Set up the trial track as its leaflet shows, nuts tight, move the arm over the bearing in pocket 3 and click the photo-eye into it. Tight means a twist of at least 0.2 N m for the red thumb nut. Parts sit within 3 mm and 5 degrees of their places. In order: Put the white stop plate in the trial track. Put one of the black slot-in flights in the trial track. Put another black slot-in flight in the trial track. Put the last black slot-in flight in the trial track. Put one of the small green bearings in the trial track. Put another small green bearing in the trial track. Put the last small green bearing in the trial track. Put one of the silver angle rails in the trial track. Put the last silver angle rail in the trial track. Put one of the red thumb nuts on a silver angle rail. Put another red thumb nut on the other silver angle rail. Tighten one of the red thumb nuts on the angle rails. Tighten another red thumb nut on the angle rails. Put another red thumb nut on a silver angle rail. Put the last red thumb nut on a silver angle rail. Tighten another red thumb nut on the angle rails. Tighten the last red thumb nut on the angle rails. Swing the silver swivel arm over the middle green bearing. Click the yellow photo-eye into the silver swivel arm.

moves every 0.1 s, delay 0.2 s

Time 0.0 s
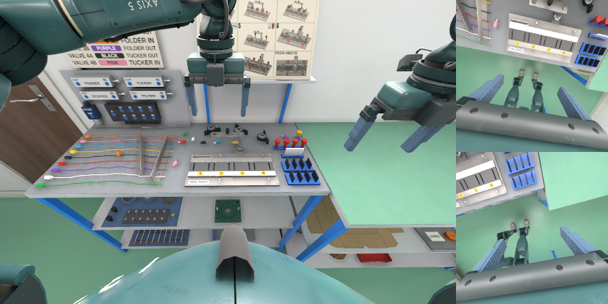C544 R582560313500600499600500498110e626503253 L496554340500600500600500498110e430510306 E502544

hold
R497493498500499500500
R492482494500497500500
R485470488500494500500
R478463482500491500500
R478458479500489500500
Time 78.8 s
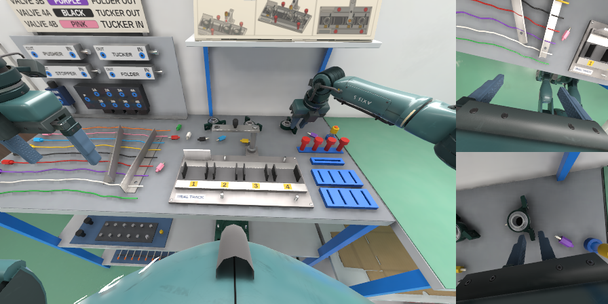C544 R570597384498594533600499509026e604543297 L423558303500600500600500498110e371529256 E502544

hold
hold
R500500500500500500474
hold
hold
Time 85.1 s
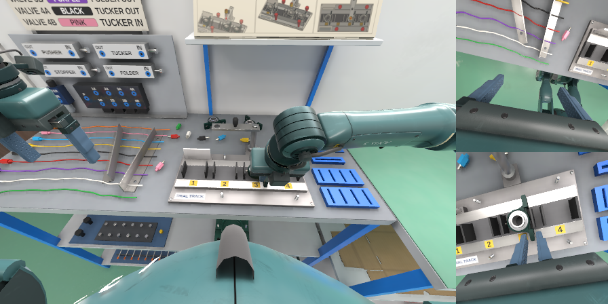C544 R529588315502595532600499496018e603536298 L423557303500600500600500498110e371529256 E502544

R505498521495519501504e496495503
R505498521495519502500e495497503
R505498521495519502500
R505499520495519502500
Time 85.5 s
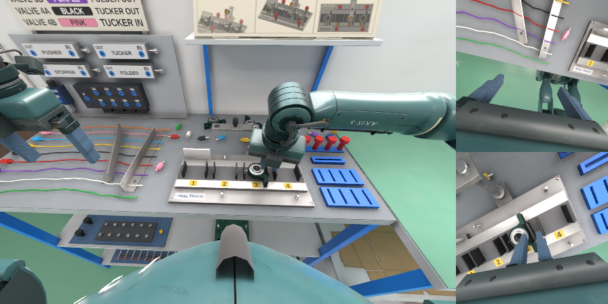C544 R531587324508597524596499471022e601535299 L423557303500600500600500498110e371529256 E502544

R504499520495519502500
R504498520496519503500
R504499519496519504500
R504499518496519504503
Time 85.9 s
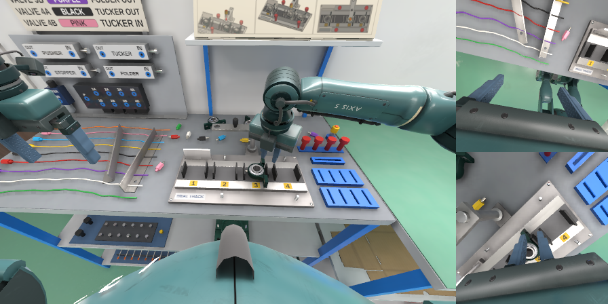C544 R532586332511598514584499446022e599535301 L423558303500600500600500498110e371529256 E502544

R503500519497519504500
R502500519497519504497
R502501518497519504500
R502501516497519504500
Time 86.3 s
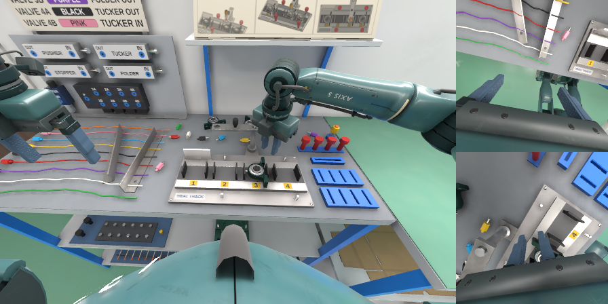C544 R534586340508600506565499424025e597536302 L423558303500600500600500498110e371529256 E502544

R502502516498518504500
R502502517498518505500
R502502518498519505500
R501502519499519505500
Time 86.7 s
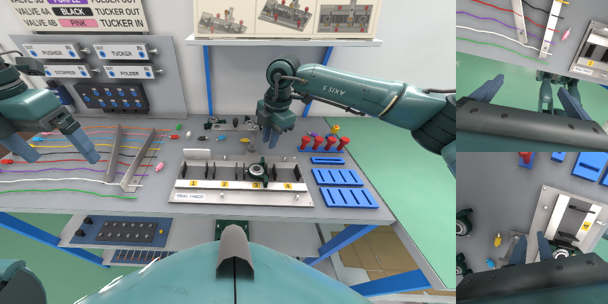C544 R535587347503600500543499410022e594538303 L423558303500600500600500498110e371529256 E502544

R501502520499519505504
R501502520500519505500
R500502519500519506500
R500502518500519506500
